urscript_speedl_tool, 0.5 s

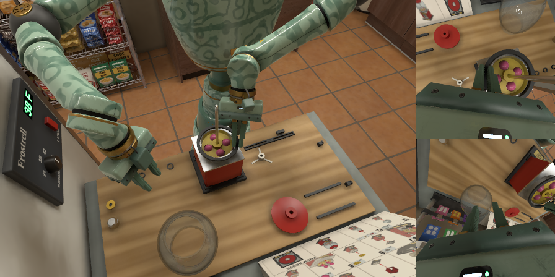R -151 529 240, 24 96 -12, 44 0 90, 31. L 60 605 382, -7 84 -54, -98 3 18, 8. Base. Camera 792, -3 84 55, 100 4 0

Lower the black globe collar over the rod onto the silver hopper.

speedl(in_tool([0.000, 0.000, 0.000, 0.00, 0.00, 0.00]), a=5) # right
rq_move(184) # right
speedl(in_tool([-0.001, -0.001, -0.001, 0.00, 0.00, 0.00]), a=5) # left
rq_move(213) # left
set_base([0.000, 0.000, 0.000])
